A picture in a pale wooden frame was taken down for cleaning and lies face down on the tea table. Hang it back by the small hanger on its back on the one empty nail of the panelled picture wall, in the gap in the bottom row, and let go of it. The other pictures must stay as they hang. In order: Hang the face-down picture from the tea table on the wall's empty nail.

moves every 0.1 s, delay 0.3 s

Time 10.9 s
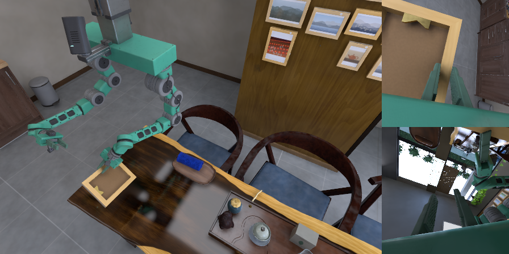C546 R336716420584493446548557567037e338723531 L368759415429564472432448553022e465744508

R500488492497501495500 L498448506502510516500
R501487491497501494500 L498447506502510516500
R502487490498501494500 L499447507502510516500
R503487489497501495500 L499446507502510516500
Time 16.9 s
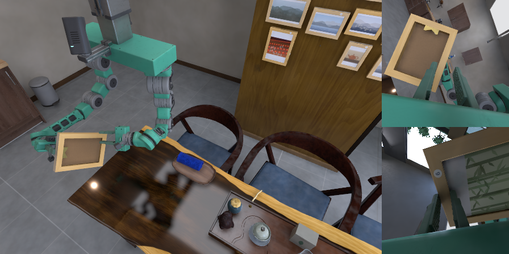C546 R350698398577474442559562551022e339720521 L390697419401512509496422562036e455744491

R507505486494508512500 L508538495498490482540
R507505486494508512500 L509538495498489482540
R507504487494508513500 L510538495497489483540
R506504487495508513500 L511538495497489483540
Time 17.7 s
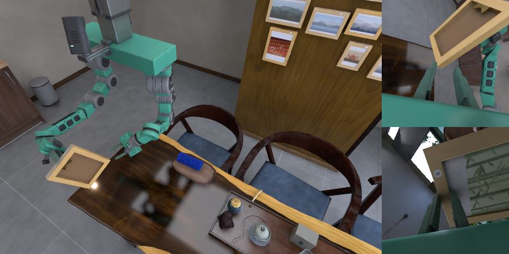C546 R355703387568491427538589525022e342720521 L398729415421557478442441556038e457743509

R506504486495508513500 L512536495498489483540
R505503487494508513500 L513536495498489482540
R505503487494508512500 L513535496497489482532
R505504488495507511500 L514535497497489483500
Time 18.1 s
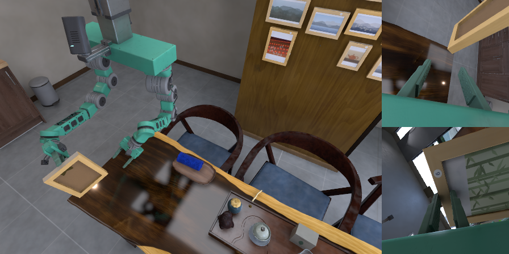C546 R357705381561497420522597513022e345721521 L402744414441573466422459547072e461742516

R505503490495506510500 L514535497497489483500
R503501492496505508500 L513532496498490484500
R502501494497504506500 L510526497498491486500
R501500496498503503500 L509520498498493489500
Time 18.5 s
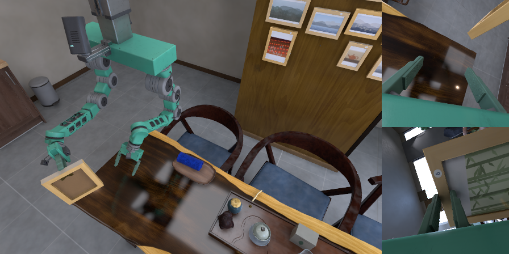C546 R360707376552500415506600503022e347722521 L408759413467583456408482534104e468741519

R501500498499501501500 L507515499499495492500
L505510499499497495500
hold
L500501500
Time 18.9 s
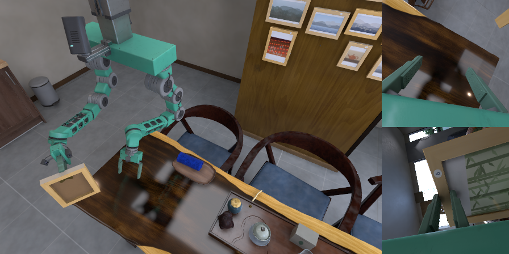C546 R360707374549500413500600500022e347722521 L412768412486586452403498525104e471742517

R500499500
hold
hold
hold
hold
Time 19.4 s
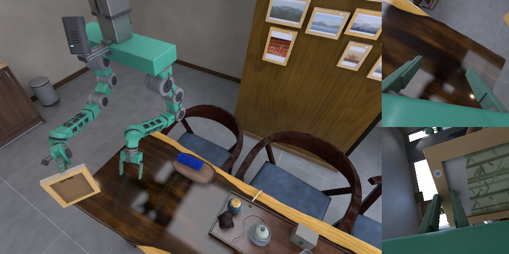C546 R360707374549500413500600500022e347722521 L412769412488586451403500524104e472742517

R500498500
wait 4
B501502503
B502506507
B503511513
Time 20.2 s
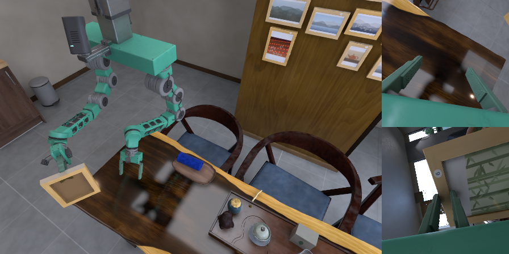C546 R360707374549500413500600500022e347722521 L412769412488586451403500524104e471742517

B504516519
R501499499 B505520524
B506524529
B507529535
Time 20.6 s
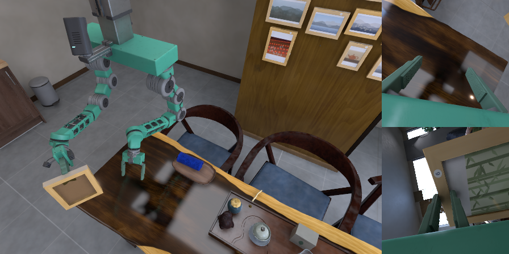C546 R368707370552500415500600500022e350722516 L419769409489586451402500520104e475742516

L501500499 B507533540
B508536544
B509540549
B510544553
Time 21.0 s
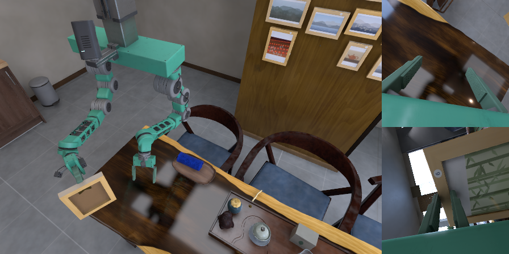C546 R393707359560500420500600500022e360722502 L439769403494586450401500510104e484742515

B511548559
B511551562
B512555566
B512557569
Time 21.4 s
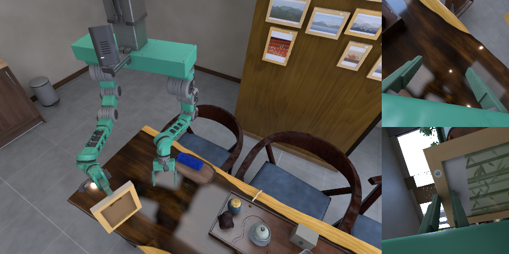C546 R433707346572500431500600500022e378722483 L472769397502586450400500495104e498742515

B512560573
B513563576
B513566579
B513568581
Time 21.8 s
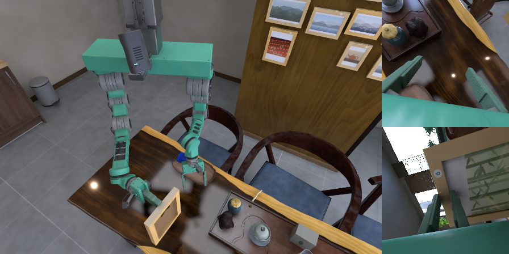C546 R487707339585500447500600500022e406722463 L515769397512586451403499475104e517742518

B513568582
B514570585
B514571586
B514572587
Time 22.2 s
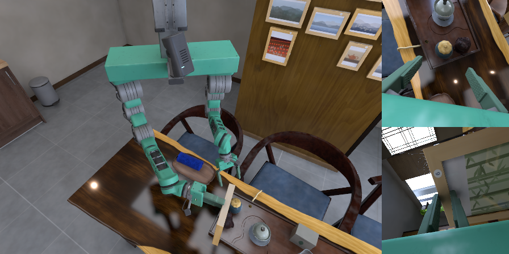C546 R551707346595500468500600500022e443722446 L564769409524586455412499452104e538742527

B514572588
B505566588
B487556588
B474550587
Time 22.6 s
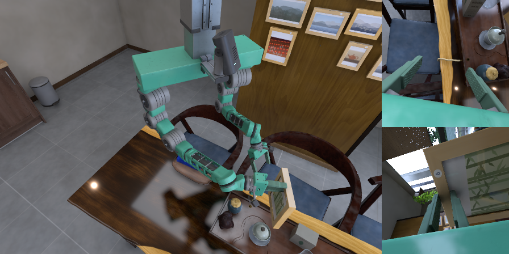C546 R616707370600500493500600500022e486722439 L613769434534586463427500432104e557742541

B472553587
B476556585
B481559584
B485562584
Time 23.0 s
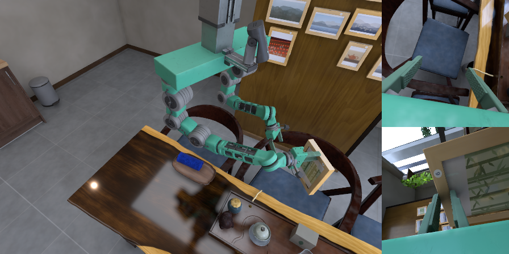C546 R659708419598501520499600500022e516722452 L639770480542587473447500415104e558742568

B489562581
B493562578
B496561575
B500560572
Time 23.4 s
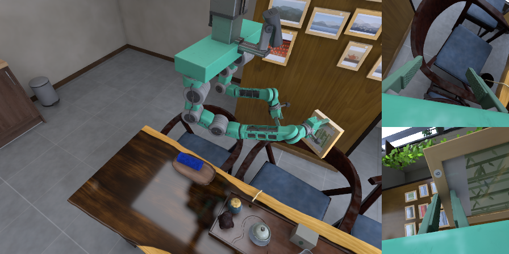C546 R691707476590500543500600500022e544722473 L657769530548586485470500405104e556742596

B503557569
B506554565
B508552562
B509548557
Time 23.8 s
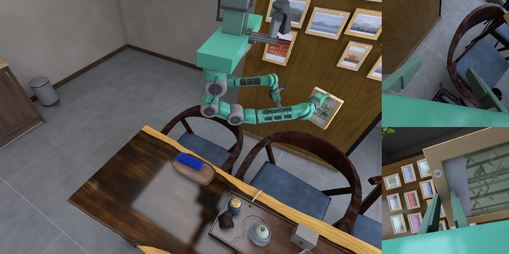C546 R713707531579500561500600500022e569722496 L668769576550586495491500400104e554742619

B510545554
B509541550
B508537545
B508532540
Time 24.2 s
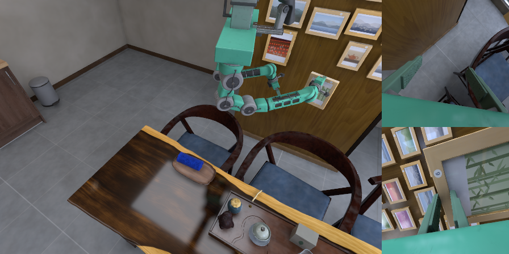C546 R725707576567500574500600500022e589722517 L672769613550586504509500400104e553742635

B507528534
B506523529
B505519523
B504515518
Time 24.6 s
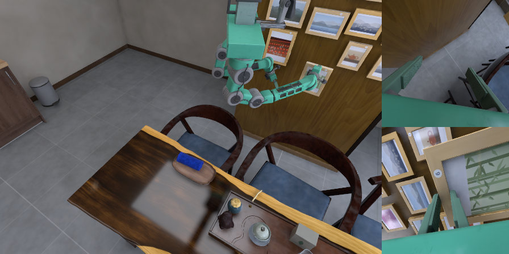C546 R729707611557500582500600500022e602722533 L672769641549586511522500402104e552742647

B503511513
B501506508
hold
hold
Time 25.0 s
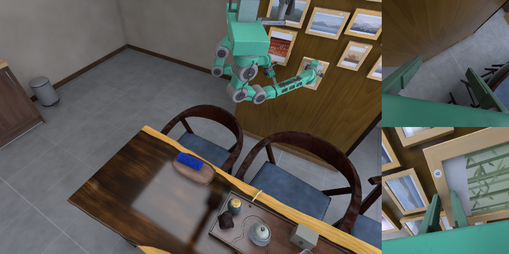C546 R729707624553500585500600500022e607722541 L671769651549586513526500404104e550742652

hold
hold
hold
hold
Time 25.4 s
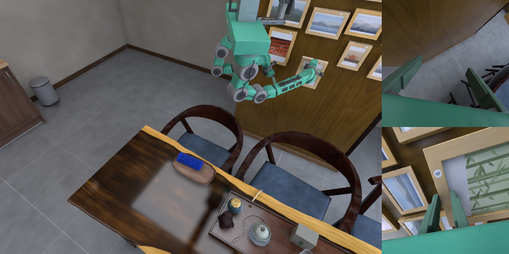C546 R729707625552500585500600500022e607722542 L671769652549586513527500404104e550742652

R505493508
R510485517
R515475528
R518472533
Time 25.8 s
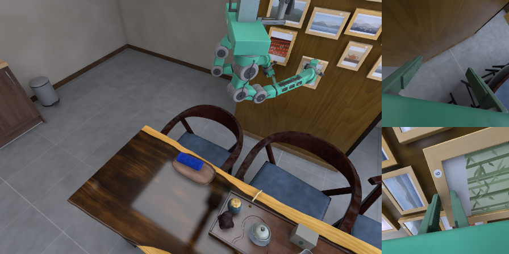C546 R729707626552500585500600500022e608722542 L671769652549586513527500404104e550742652

R520468537
R522466539
R520470537
R518476533501500500500
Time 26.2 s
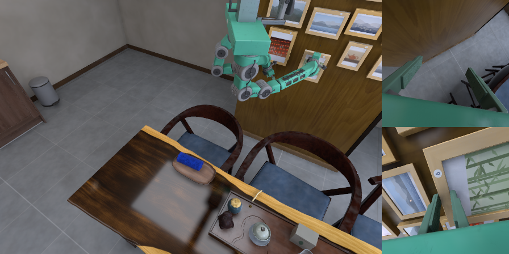C546 R736696639552500585500600500022e618714549 L671769652549586513527500404104e550742652

R515487526
R513493521
R511499516
R509500514
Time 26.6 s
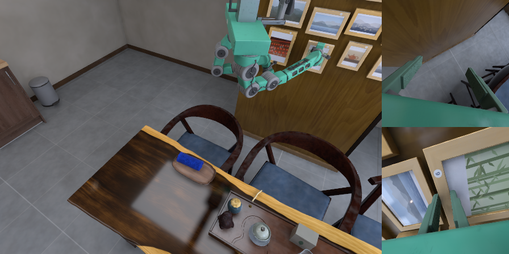C546 R743686653552499586500600501022e627704557 L671769652549586513527500404104e550742652

R507500512
R506498511
R505499508
R504500505
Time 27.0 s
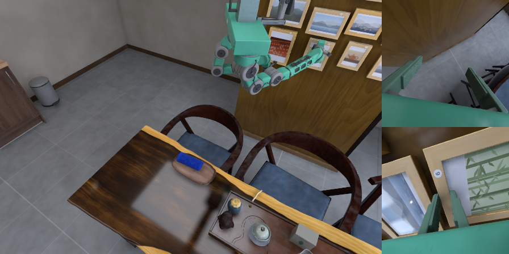C546 R747686659552499585500600501022e632700561 L671769652549586513527500404104e550742652

R502501502
R502503502
R502506502
R501510501
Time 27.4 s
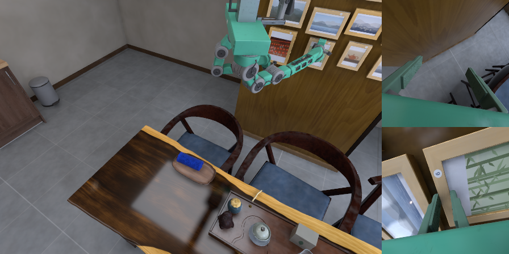C546 R748686661552499585500600501022e633698562 L671769652549586513527500404104e550742652

R501511501
R500510500
R499506498
R497505496
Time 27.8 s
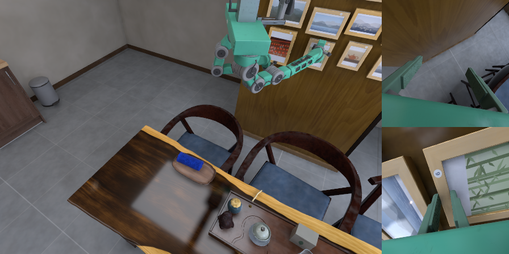C546 R749689661552499585500600501023e633700562 L671769652549586513527500404104e550742652

hold
hold
hold
R500502501
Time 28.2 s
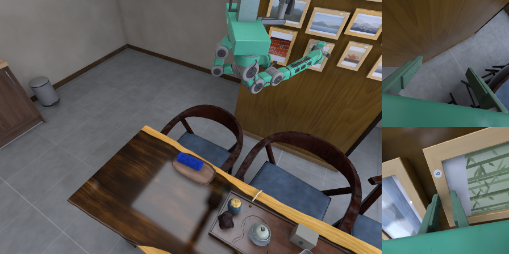C546 R748690660552498585501600502022e632702561 L671769652549586513527500404104e550742652

R501501501499500501514
R501500502
hold
hold
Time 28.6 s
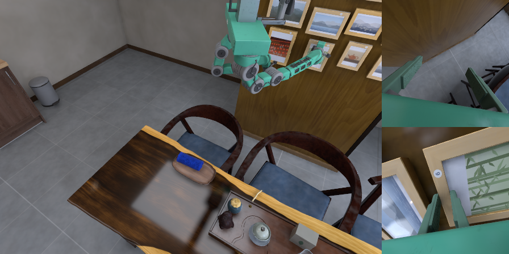C546 R748690660552499585500600501022e632701562 L671769652549586513527500404104e550742652

hold
hold
R500501500
hold
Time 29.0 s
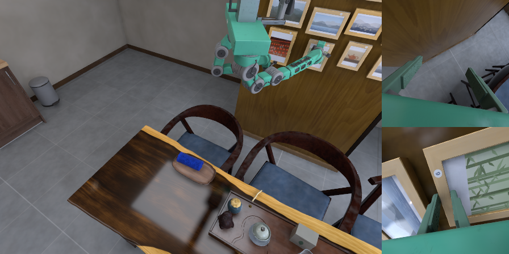C546 R748689660552499585500600501031e632701562 L671769652549586513527500404104e550742652

R500500499
R497500495
R494500490500500500540
R490500485500500500540
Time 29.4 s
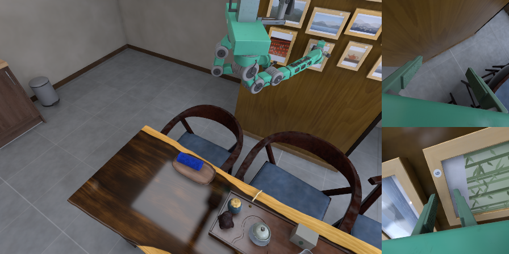C546 R748690660552499585500600501037e632701562 L671769652549586513527500404104e550742652

R488500480500500500540
R483504473500500500540
R479508467500500500540
R477511463500500500537
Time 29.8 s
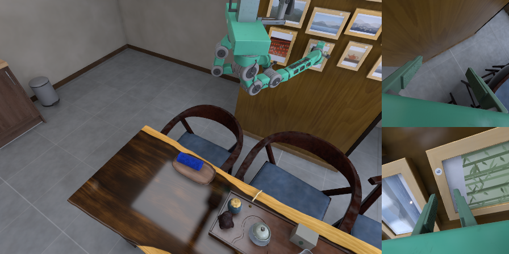C546 R745690654552499585500600501037e628705558 L671769652549586513527500404104e550742652

R478512463
R481511468
R484509474
R488506480
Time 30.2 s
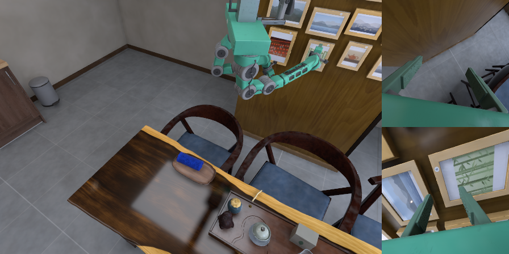C546 R736694640553500585500600501069e618714549 L671769652549586513527500404104e550742652

R491505486
R495503492
hold
hold
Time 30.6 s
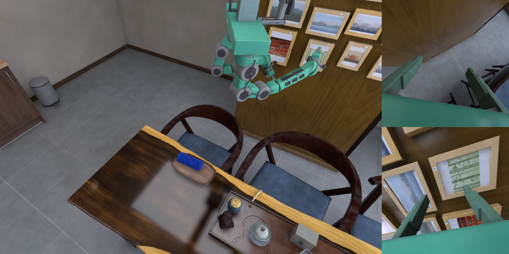C546 R731697631553499585500600501079e611719545 L671769652549586513527500404104e550742652

hold
hold
hold
hold
R500501500
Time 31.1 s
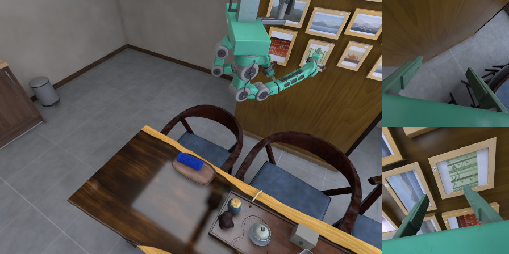C546 R730697630552499585500600501079e611719544 L671769652549586513527500404104e550742652

hold
hold
hold
hold
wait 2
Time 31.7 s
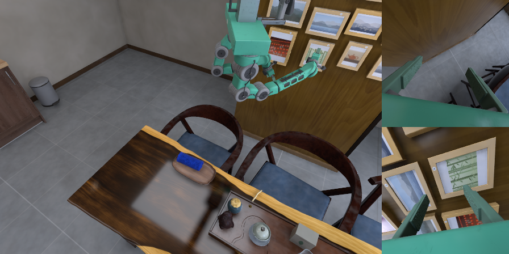C546 R730697630552499585500600501079e610719544 L671769652549586513527500404104e550742652

hold
hold
hold
hold
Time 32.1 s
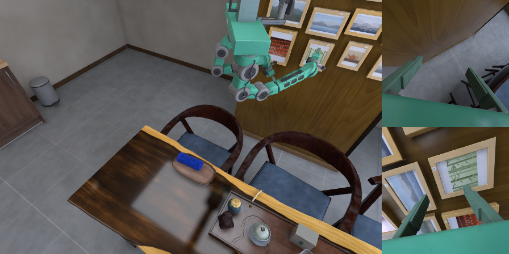C546 R730697630552499585500600501079e610719544 L671769652549586513527500404104e550742652

hold
hold
hold
hold
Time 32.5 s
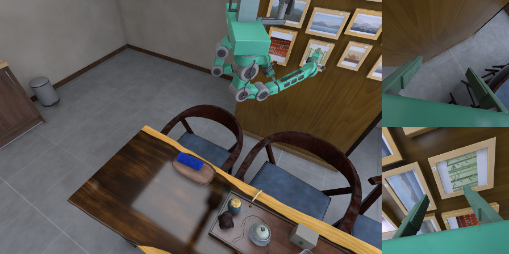C546 R730697630552499585500600501079e610719544 L671769652549586513527500404104e550742652

done
